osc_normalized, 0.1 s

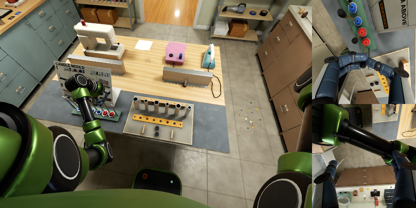R 235 -342 1587, -1 0 -100, 100 0 -1, 126, tips 0 -75 146, 12 74 147, -12 74 147. L 482 421 1052, -7 0 -100, 89 -46 -6, 0, tips 0 10 130, 12 -2 127, -12 -10 129. Base. Head 10 59. Camera 102 13 1769, 51 9 -86, 18 -98 0

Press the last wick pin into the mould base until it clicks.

[-0.004, -0.001, 0.000, 0.000, 0.000, 0.000, -1.00, 0.000, 0.000, 0.000, 0.000, 0.000, 0.000, 0.000, 0.000, 0.000, -0.003, -0.001, 0.001, 0.000, 0.000, 0.000, 1.00, 0.000, 0.000, 0.000, 0.000, 0.000, 0.000, 0.000, 0.000, 0.000, 0.000, 0.000, 0.000, 0.000, 0.000]
